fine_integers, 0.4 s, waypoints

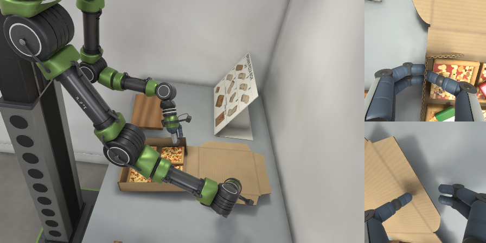R 659 -198 867, 13 30 -95, -38 -87 -33, 46, tips 0 -32 129, 12 31 130, -12 31 130. L 447 76 888, 34 1 -94, 1 -100 -1, 0, tips 0 7 128, 12 -8 130, -12 -8 130. Base. Camera 442 -905 1828, 1 77 -64, 99 7 9
65902,-19795,86691,-27561,5706,-924,4624,0,-3219,12944,1151,3135,13019,-1151,3094,13041,44686,7631,88831,-30886,-199,-5331,0,0,665,12794,1151,-760,12998,-1152,-750,12986,0,0,0

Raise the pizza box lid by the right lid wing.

65909,-18747,85025,-27573,5789,-900,4567,0,-3188,12955,1152,3152,13016,-1151,3064,13037,44233,7594,90202,-30770,-218,-6295,0,0,-1128,11308,1151,826,11982,-1151,855,11985,15,12,2
